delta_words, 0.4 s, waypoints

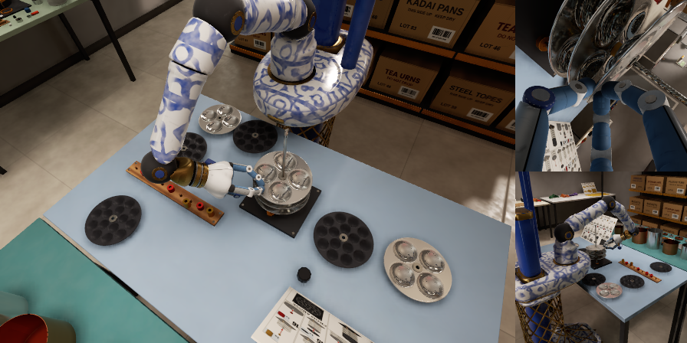R -16 597 372, 84 53 10, 52 -85 5, 4, tips 0 -15 147, 7 5 146, -5 3 147. Base. Camera 1515, -2 82 58, 100 3 0

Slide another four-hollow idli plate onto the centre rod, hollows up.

R left 6 up 1 away 11 cw 10 close 4t500508496i493494496m508495495
